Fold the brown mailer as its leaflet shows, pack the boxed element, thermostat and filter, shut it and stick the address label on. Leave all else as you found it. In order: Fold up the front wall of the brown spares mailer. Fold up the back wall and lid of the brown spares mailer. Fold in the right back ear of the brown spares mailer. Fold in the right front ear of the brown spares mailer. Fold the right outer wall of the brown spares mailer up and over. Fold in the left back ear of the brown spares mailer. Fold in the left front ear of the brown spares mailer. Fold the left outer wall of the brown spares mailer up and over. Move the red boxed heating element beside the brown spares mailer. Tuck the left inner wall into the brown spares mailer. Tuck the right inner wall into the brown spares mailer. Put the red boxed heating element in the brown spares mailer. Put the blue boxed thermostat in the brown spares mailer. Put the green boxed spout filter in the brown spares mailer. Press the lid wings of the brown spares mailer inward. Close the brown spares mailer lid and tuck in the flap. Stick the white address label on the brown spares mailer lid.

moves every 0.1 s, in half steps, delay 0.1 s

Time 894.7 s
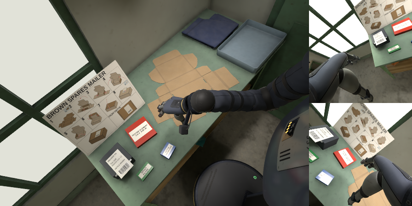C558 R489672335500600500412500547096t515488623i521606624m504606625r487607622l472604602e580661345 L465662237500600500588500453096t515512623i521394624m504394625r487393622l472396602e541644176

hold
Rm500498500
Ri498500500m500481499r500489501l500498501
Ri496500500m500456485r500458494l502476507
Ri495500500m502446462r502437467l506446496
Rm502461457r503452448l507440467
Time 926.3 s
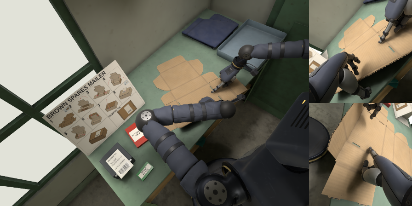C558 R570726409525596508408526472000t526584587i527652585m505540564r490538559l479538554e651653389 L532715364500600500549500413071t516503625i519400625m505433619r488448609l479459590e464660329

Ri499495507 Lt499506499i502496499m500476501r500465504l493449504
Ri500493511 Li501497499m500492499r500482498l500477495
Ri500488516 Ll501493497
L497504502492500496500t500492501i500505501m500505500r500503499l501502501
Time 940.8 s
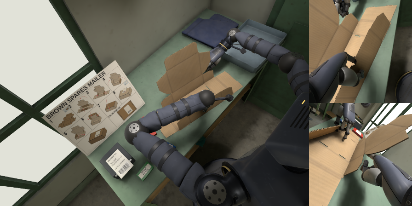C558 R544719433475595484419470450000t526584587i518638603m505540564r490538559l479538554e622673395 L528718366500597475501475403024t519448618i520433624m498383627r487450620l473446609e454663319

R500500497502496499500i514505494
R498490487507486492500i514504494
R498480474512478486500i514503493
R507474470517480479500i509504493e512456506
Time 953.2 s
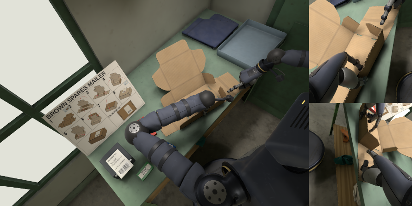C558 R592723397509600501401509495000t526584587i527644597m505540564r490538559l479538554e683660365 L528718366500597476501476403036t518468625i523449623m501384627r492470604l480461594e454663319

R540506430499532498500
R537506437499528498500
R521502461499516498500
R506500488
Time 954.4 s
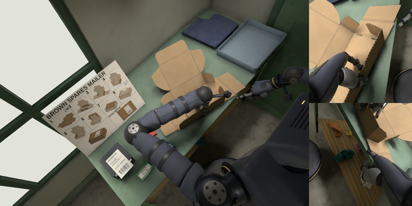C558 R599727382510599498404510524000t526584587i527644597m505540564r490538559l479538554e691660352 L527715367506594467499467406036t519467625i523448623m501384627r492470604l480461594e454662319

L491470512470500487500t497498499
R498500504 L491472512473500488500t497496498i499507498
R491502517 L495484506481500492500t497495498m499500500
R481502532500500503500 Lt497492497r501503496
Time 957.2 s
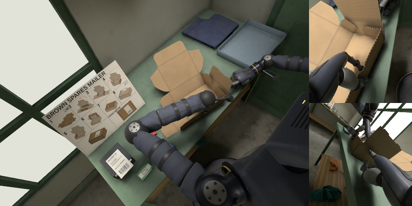C558 R574728403455588484418452469000t526584587i520647592m505540564r490538559l479538554e671671375 L528718366500597476502476403037t519470624i524450624m500385627r492474599l480462593e454662319

R495488504498496501500t489434539i495439535 L500512497492502499500
R491478504498492504500t489410532i496436532r500501504e492506506 L500512497490502497500
R489472506496492505500t494433515i499457513r500500502e492516503 L500512497489500496500
R494484509496494505500t495435499i500506499r500501502e491518504 L499512498488500494500
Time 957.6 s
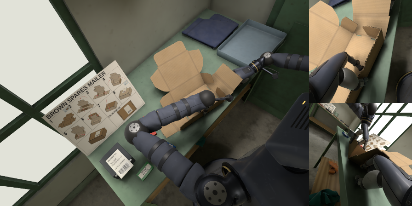C558 R571723403453586481421449466010t519539624i515584628m506543574r490539564l479539559e670671376 L527718366501597476501476403037t519470624i524450624m500385627r492474599l480462594e454662319

R497492512496494505500t495437490i500524496e489518506 L500512500486502495500
R496492511496492505500t494439483i500524495e488522504 L500514500485502497500
R496492511496492505500t494446479i500514496e485522507 L498514501484500495500
R493492510495492506500t495459480i501510497e485526504 L500516503484500495500
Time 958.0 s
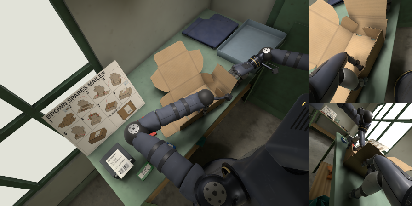C558 R570716403450584477425445464067t516490624i515601625m506543574r490540566l479539559e668674377 L527718366502597474501474403037t519469625i524449625m500385626r492473600l480462594e454662319

R493488510496492508500i501508497e485528504 L500516500
R489476508494492509500t499492495e484524505 L500516497485502497500
R488470507496492508500t500509505e482516509 L500516497
R488470507496492508500t501515508e482518506
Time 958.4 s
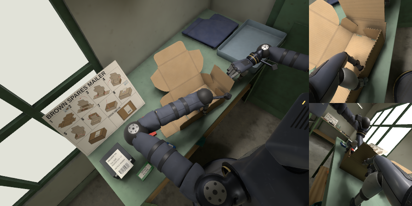C558 R568712405448580471430440461089t514471615i516606624m506543574r490540566l479539559e665679378 L527718367503596473500473404037t518470625i524450624m500386626r492473600l480462594e453662318

R489472508496492508500t501516508e479518509
R486474505495492506500t501511505e477516510
R480480497i499504498e485510507
R473488488e490510503
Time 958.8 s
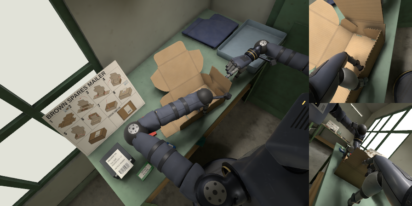C558 R565705405446577466435436459073t515486623i516606624m506543574r490540566l479539559e661682380 L527718367503596473500473404037t518470625i524450624m500386626r492473600l480462594e453662318

R469492483e492504503
R468492484
R468496484502500496500
R468502484505500494500
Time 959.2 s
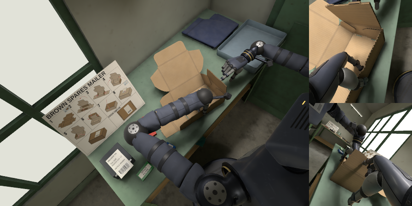C558 R558703401447578467434437459072t515487623i515605624m506543574r490540566l479539559e658683381 L527718367504596473500473404037t518470625i524450624m500386626r492473600l480462594e453662318

R469508489509500488500
R470512493511500482500i500506498
R479510499509502486500
hold
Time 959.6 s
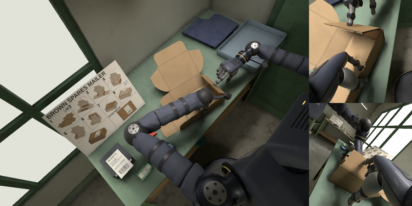C558 R553705399454584471429446455073t515487623i516606623m506543574r490540566l479539559e656682383 L527718367503596473500473404037t518470625i524450624m500386626r492473600l480462594e453662318

hold
R500504503
Ri499502499
Ri499501499 L500514497
Ri499500500 L500504497
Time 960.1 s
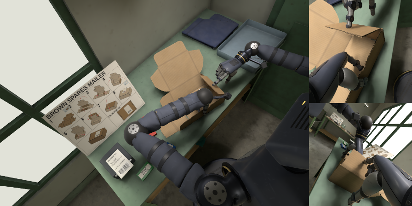C558 R553705399454585473429447455074t515487623i516608623m506543574r490540566l479539559e655682384 L527718367504596473500473404037t518470625i524450624m500386626r492473600l480462594e453662318

L500496497
R508502494499508498500i499500500 L502496499488510497500
R516502485499514498500i500498501 L503500498490518497500
R523504480502518499500i501497501 L503502498492522499500
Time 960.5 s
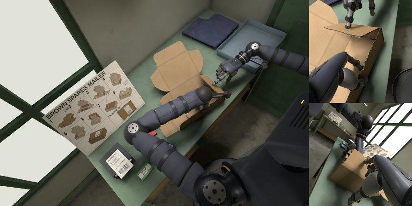C558 R554705398453584474426446459074t515487623i514609622m506543574r490540566l479539559e659681382 L527717366502595470495471405037t519470625i524450624m499386627r492474600l480462594e453662318

R524504479502518499500i501496501 L503502498492524499500r500503496
R521504479499518498500i501496502 L503504498492524499500m504500500r500503495
R518502481499518498500i501496502 L502504499493524498500m505499500
R513502488500512500500i501495502 L502504499t495491497r501503495
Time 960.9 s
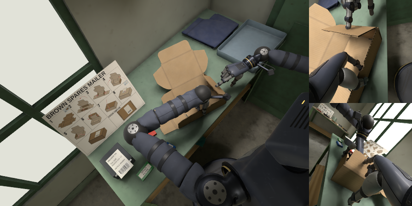C558 R559705394450585481421447469074t515487623i514608623m506543574r490540566l479539559e669679376 L527716366497595470481470407037t519470625i524449625m499386627r492476596l479462593e453662318

Ri502495502 L502506499
L502516499494500499500r501503496
R498504501i501497501 L502524499494498499500r500503495
L502524499492498499500i499505498
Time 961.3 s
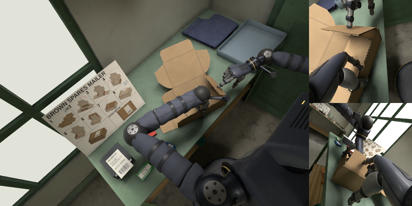C558 R559705393449584482421446471072t515487623i516605624m506543574r490540566l479539559e670678374 L527717366497596471480471406038t519470625i524449625m500386626r493476595l479462593e453662318

Lr500502497
Lr500502497
hold
Ri499500500
hold
Ri499501500
hold
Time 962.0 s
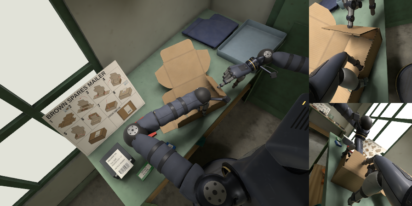C558 R559705393450584482421446471071t515487623i516604624m506543574r490540566l479539559e670678374 L528718366498596472481473406038t519471625i524450624m501386626r492477593l479462593e453663317

Ri499501499
R498502504502498499500
R493502510509488506500
R486502518517478512500i500503499e472512519
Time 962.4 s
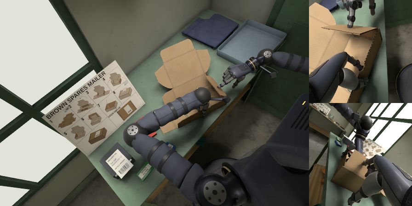C558 R559705393450584482422447468071t515487623i515602625m506543574r490540566l479539559e669679375 L528718366498596472481473406038t519471625i524450624m501386626r492477593l479462593e453663317

R481504522519472515500i500505498
R481504522521472514500
R481502522521472514500i499506498
R483502523522472516500
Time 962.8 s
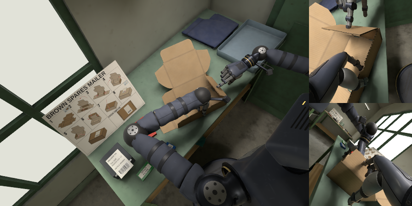C558 R556705396444581484434445449071t515487623i516602625m506543574r490540566l479539559e663682379 L528718366498596472481473406038t519471625i524450624m501387626r492477592l479462593e453663317

R481502522522472516500i499506497
R481502522522470516500
R479502526521470517500
R476502531518472517500
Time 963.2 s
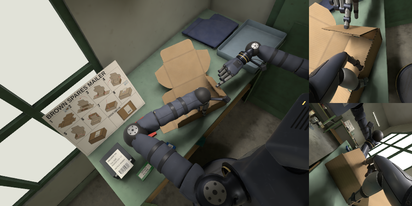C558 R552705401437576483457448426072t515487623i515606623m506543574r490540566l479539559e651686384 L528718366498596472481473406038t519471625i524450624m501386626r492477592l479462593e453663317

R472504539516472518500e429504526
R466506548515472519500e418498527
R461508557509476521500e401496528
R460508560503478520500i499502499
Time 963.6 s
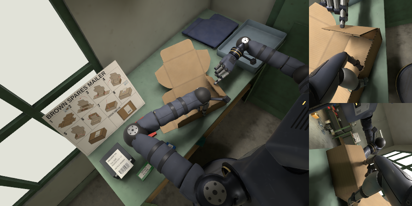C558 R547705408431570478478452415073t515487623i515607623m506543574r490540566l479539559e639687388 L528718366498596472481473406038t519471625i524450624m501386626r492477592l479462593e453663317

R469508541501480524500i499501500
R476508518500480530500
R482508503500480533500i500499500
R486506495499482531500t498501500i500497501
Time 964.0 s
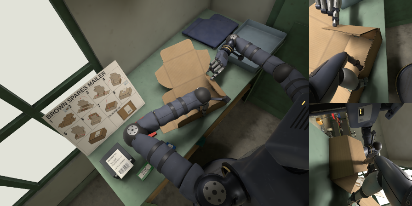C558 R541705415424556467502451413075t517487623i514610622m506543574r490540566l479539559e619687391 L528718366498596472481473406038t519471625i524450624m501386626r492477592l479462593e453663317

R492504483500484520500i501497502
R498502471502486506500t494504501i502497501
R503500465503488498500t493505501
R506500465502490493500t494505502i503499501
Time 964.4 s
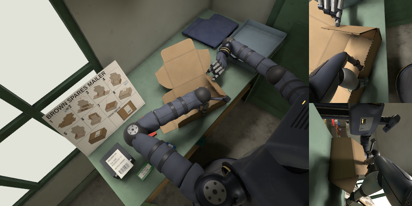C558 R541705411421545458519452414073t518486622i514604624m506543574r490540566l479539559e615689390 L528718367498596472481473406038t519471625i525450624m500386626r492478592l479462593e453663318

R509500468503492490500t495505501e530502500
R509502466503492490500t497506502i502504499e531500501
R509502466502492489500t500505502i502503499
R510504467504492489500
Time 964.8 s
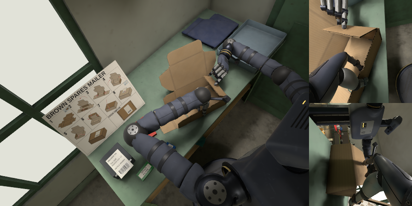C558 R543705405426550455520452414072t512487622i515604624m506543574r490540566l479539559e621690390 L528718367498596472481473406038t519471625i525450624m500386626r492478592l479462593e453663318

R505508476516496495500t502505502i501502500
R500516480528498501500t504506502i501503499
R498518484534500502500t505508503
R498520484536500501500t505511504
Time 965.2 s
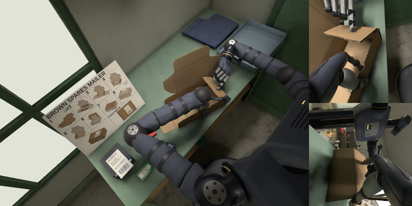C558 R545706400429557460520462410078t511482621i515607623m506543574r490540566l479539559e627690390 L528718367498596472481473406038t519471625i525450624m500387626r492478592l479462593e453663317

R497520482537500499500t505513505
R497522482539498498500t505515506i503499501
R498524484538498497500t504517506e529488498
R496524485535502496500t502518505
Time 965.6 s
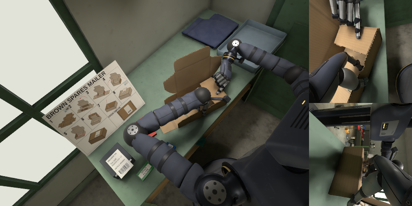C558 R545710399428566480518491402079t516481620i513607623m506543574r490540566l479539559e635687389 L528718366498596472481473406038t519471625i524450624m500387626r492478592l479462593e453663317

R500522490519512495500t501520506i505498501
R506518495504522495500t499521505
R512516499498526497500t497520505i507497502
R513516500498528497500t498519504i507497502
